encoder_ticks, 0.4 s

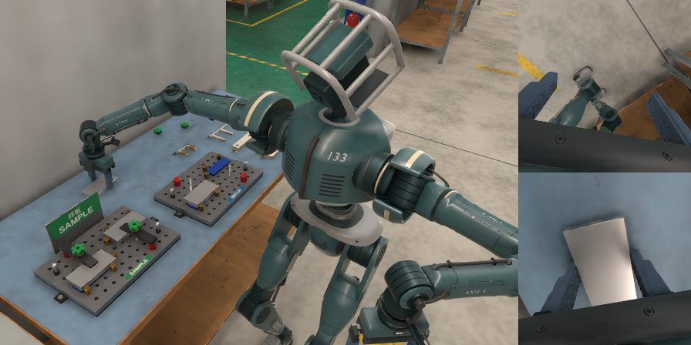R joints 69 83 -93 51 -77 70 -50, 332 -706 15, 0 0 -100, -28 96 0, 60. L joints 116 77 -107 117 99 -94 86, 373 349 195, 0 0 -100, 72 -70 0, 110. Torso joints 388. Base. Camera 879 424 941, -63 -50 -60, -65 76 5
2833,2987,993,2633,1175,2846,1480,60,3366,2923,827,3385,3173,973,3024,110,388,0,0,2048

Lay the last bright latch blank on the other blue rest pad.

2865,3031,1015,2704,1133,2885,1517,50,3366,2924,827,3385,3173,973,3024,110,389,0,0,2048
